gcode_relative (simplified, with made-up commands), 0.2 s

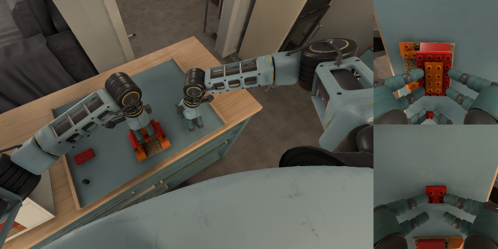R 417 -132 839, -1 10 -99, -99 -13 0, 22, tips 19 -18 109, 19 20 109, -19 19 109, -19 -20 109. L 409 42 897, -1 1 -100, 99 16 0, 37, tips 19 27 112, 19 -26 111, -19 -26 111, -19 26 111. Base. Head -19 63. Camera 114 -21 1446, 43 -15 -89, -33 -95 0

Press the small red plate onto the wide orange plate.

T1 G91 G1 X0.0 Y0.0 Z0.0 A0.0 B0.0 C0.0 S19.4
T1 M100 (thumb) 0.0 -3.4 0.2
T1 M100 (index) 0.0 3.8 0.1
T1 M100 (middle) 0.0 -3.3 -0.3
T1 M100 (ring) 0.0 3.0 -0.3
T2 G91 G1 X25.5 Y18.3 Z11.2 A-1.9 B-0.4 C7.7 S38.3
